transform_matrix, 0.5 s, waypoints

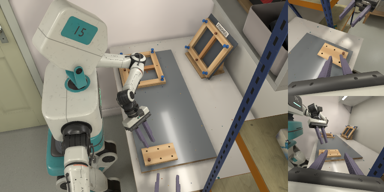R 389 -323 128, 25 95 -21, 97 -25 0, 70. L 344 -128 106, 34 -45 -82, -80 -60 0, 32. Base. Camera 213 -773 1230, 10 63 -77, 99 -16 0
right matrix: 0.051 0.967 0.249 0.389 0.204 -0.254 0.945 -0.323 0.978 0.003 -0.210 0.128; gripper: 0.070
left matrix: 0.495 -0.799 0.342 0.344 -0.659 -0.602 -0.451 -0.128 0.566 -0.002 -0.825 0.106; gripper: 0.032
base: 0.000 0.000 0.000

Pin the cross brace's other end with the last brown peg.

right matrix: 0.051 0.967 0.250 0.389 0.203 -0.255 0.945 -0.323 0.978 0.003 -0.209 0.128
left matrix: 0.460 -0.829 0.318 0.331 -0.678 -0.559 -0.477 -0.178 0.573 0.004 -0.820 0.074
